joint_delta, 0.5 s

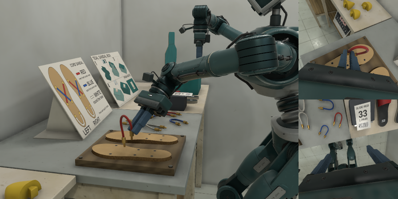R joints 121 48 -89 125 -59 97 -101, 315 -159 260, 0 0 -100, 0 -100 0, 110. L joints 108 73 -120 120 -137 84 -76, 467 434 105, 46 54 -71, 76 -65 0, 10. Torso joints 348. Base. Camera 251 1234 375, 20 -96 -21, -98 -21 0

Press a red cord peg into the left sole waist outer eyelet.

L482494494495485490517491 B500500500
